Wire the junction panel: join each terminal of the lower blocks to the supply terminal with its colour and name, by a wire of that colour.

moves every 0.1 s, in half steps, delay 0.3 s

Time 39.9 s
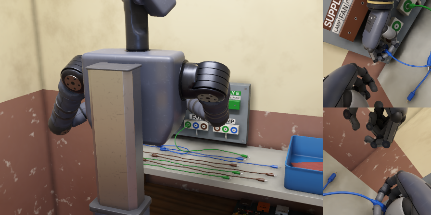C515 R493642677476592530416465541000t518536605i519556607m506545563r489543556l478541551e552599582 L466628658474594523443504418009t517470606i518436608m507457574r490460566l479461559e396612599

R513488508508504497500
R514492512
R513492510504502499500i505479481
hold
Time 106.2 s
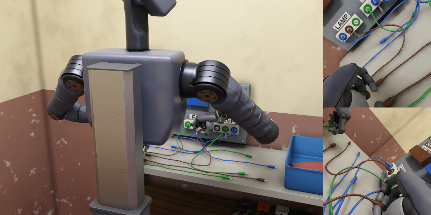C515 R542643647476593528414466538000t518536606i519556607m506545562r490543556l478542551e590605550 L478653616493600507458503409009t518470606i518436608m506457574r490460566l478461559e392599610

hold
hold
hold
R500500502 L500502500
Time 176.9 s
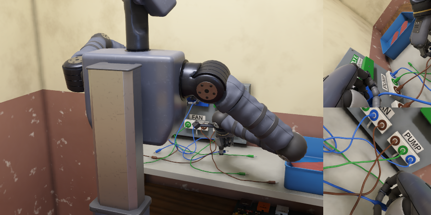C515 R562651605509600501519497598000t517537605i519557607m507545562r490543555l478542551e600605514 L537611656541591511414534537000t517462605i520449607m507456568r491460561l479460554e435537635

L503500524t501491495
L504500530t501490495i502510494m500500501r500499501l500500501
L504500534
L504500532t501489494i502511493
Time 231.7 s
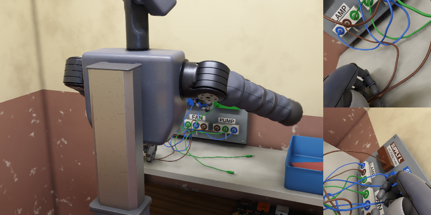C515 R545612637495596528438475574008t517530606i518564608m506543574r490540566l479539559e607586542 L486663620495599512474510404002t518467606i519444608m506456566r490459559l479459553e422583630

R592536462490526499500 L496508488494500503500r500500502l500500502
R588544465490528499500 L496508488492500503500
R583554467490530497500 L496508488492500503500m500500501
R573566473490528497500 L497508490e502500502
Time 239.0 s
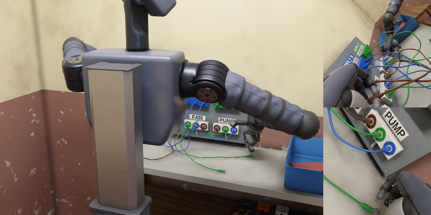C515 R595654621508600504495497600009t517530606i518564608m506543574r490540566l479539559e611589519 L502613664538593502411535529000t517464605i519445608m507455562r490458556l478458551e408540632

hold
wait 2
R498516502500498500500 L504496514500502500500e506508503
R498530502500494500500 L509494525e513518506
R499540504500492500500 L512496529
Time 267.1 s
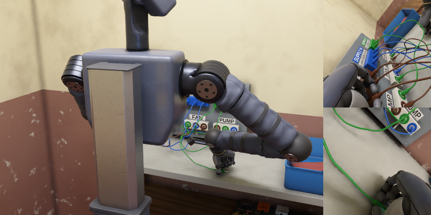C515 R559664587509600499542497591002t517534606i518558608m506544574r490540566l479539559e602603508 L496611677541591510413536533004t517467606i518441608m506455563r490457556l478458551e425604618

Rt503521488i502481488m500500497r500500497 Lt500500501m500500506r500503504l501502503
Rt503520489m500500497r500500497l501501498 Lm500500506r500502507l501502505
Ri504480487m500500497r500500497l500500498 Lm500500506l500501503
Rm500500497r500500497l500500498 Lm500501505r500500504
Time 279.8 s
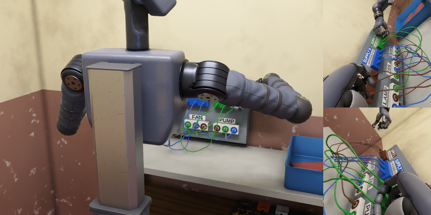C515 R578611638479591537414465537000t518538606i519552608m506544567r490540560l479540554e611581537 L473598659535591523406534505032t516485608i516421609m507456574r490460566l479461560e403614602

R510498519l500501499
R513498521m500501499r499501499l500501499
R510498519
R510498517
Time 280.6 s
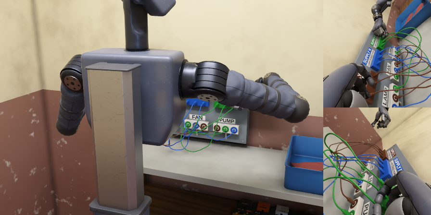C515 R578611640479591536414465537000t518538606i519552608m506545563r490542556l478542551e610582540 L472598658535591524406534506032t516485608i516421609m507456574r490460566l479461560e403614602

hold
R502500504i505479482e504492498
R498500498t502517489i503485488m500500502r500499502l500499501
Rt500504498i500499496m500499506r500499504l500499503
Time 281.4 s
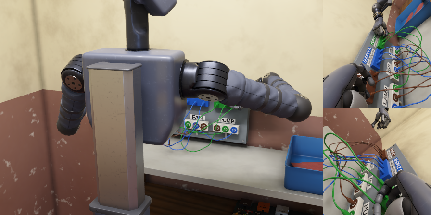C515 R578611640479591537414465537000t518538606i519552608m506544565r490542558l478541552e611581538 L473599659535591523406534505032t516485608i516421609m507456574r490460566l479461560e403614602

Rm500500501
Rt500501500i500499500r500500501
Rt500501500
R500498498t499496500i499504500
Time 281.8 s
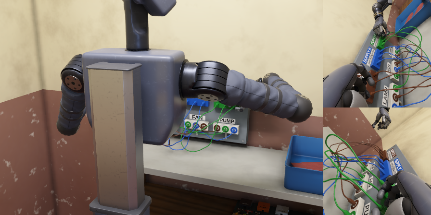C515 R578611639480591537414465537009t518530607i518564608m506543574r490540565l479539559e611581537 L473599659535591523406534505032t516485608i516421609m507456574r490460566l479461560e403614602

R505480489500502500500t498488500i498513499
R509464475500506500500t498485502i498515501
R513460446500516500500t499488502
R512466420500528500500i499505501
R508470408500536500500
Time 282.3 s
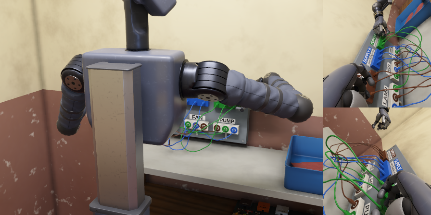C515 R578609638480591537414465538014t517527607i517568608m506543574r490540566l479539559e612580536 L473599659535591523406534505032t516485608i516421609m507456574r490460566l479461560e403614602

R507474410500536500500
R503482431500528500500
R500488454500518500500
R501494478500508502500
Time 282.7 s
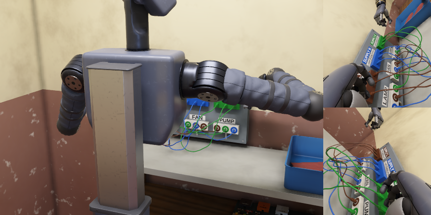C515 R581602625486591540421466550031t516515609i516579609m506543574r490540566l479539559e617572515 L473599659535591523406534505032t516485608i516421609m507456574r490460566l479461560e403614602

hold
hold
hold
hold
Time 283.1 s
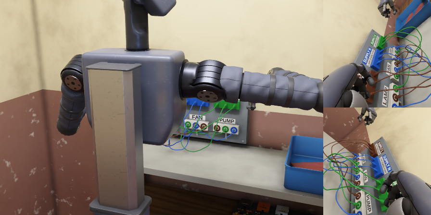C515 R582599612494591542431466564032t516515609i516579609m506543574r490540566l479539559e617561500 L472598659535591523406534505032t516485608i516421609m507456574r490460566l479461560e403614602

hold
hold
hold
hold
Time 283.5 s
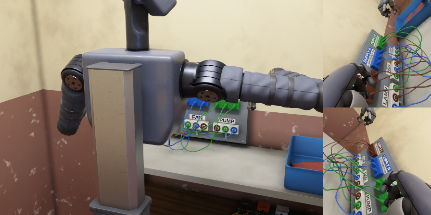C515 R582599612493591542432465564032t516515609i516579609m506543574r490540566l479539559e617561500 L473598659535591523406534505032t516485608i516421609m507456574r490460566l479461560e403614602

hold
hold
hold
hold
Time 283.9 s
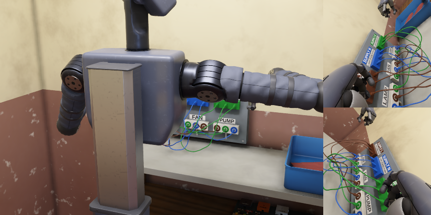C515 R582599612493591542432465564032t516515609i516579609m506543574r490540566l479539559e617561500 L473599659535591523406534505032t516485608i516421609m507456574r490460566l479461560e403614602

hold
hold
hold
hold
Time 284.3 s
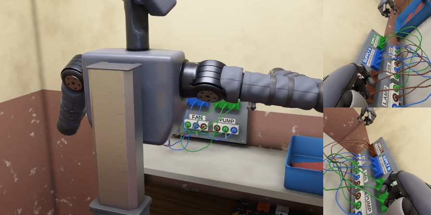C515 R582599612493591542432465564032t516515609i516579609m506543574r490540566l479539559e617561500 L473599659535591523406534505032t516485608i516421609m507456574r490460566l479461560e403614602

done
